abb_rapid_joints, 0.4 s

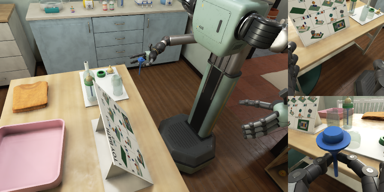R joints -43 4 31 124 -49 10 103, 379 -260 904, 88 45 -17, 45 -89 0, 4, tips 0 -13 144, 23 85 142, 0 8 146, -23 85 142. L joints 98 133 -92 123 -53 42 142, 327 461 1107, 63 -60 -50, -70 -71 -3, 126, tips 0 76 145, 23 -74 147, 0 -74 147, -23 -74 147. Torso joints 767. Base. Camera 867 671 1569, -37 -64 -67, -89 45 6
T_ROB_R: MoveAbsJ [-43.1,4.5,30.8,124.2,-48.6,10.1,103.0], vmax, fine, tool0;
T_ROB_R: g_MoveTo 3.8;
T_ROB_R: Set_thumb [0.0,-13.1,144.2];
T_ROB_R: Set_index [23.0,85.0,142.4];
T_ROB_R: Set_middle [0.0,8.4,146.4];
T_ROB_R: Set_ring [-23.0,85.0,142.4];
T_ROB_L: MoveAbsJ [98.3,132.9,-91.8,122.8,-52.7,42.2,141.7], vmax, fine, tool0;
T_ROB_L: g_MoveTo 126.1;
T_ROB_L: Set_thumb [0.0,75.7,144.9];
T_ROB_L: Set_index [23.0,-74.1,146.5];
T_ROB_L: Set_middle [0.0,-74.1,146.5];
T_ROB_L: Set_ring [-23.0,-74.1,146.5];
Set_torso [767.0];
Set_base [0.0,0.0,0.0];

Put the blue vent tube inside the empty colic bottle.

T_ROB_R: MoveAbsJ [-34.6,3.5,26.3,128.2,-47.2,7.3,106.1], vmax, fine, tool0;
T_ROB_R: g_MoveTo 0.0;
T_ROB_R: Set_thumb [0.0,-7.3,142.1];
T_ROB_R: Set_index [23.0,84.9,142.5];
T_ROB_R: Set_middle [0.0,-1.3,141.8];
T_ROB_R: Set_ring [-23.0,84.9,142.5];
Set_base [0.1,-0.1,0.0];
